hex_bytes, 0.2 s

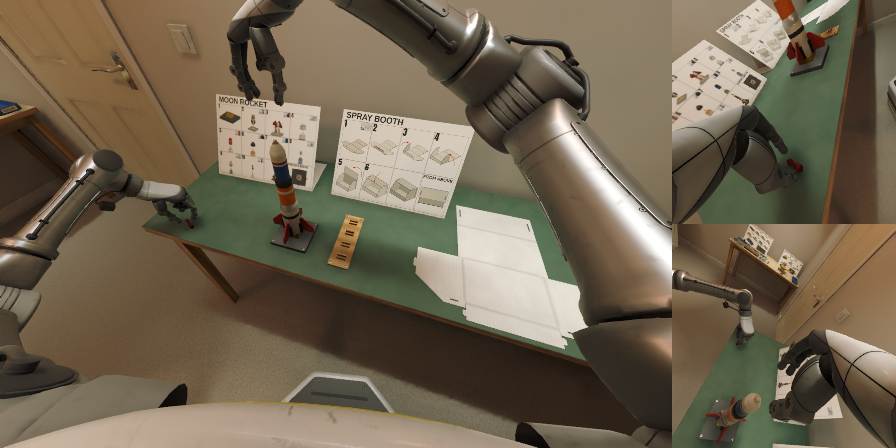R -135 161 461, 0 100 0, -84 0 54, 48, tips 13 19 134, 26 83 136, 7 83 135, -11 43 71. L -490 543 492, 0 100 0, -89 0 -46, 14, tips 15 -29 134, 16 -72 135, 7 -47 81, -11 -43 72. Base. Camera 591, 0 76 65, 100 0 0

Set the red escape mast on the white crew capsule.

8008008008008008008928008008008008008008008008008008008008017FB8E9800800800DCB800800800800800800800800800800800800800800800
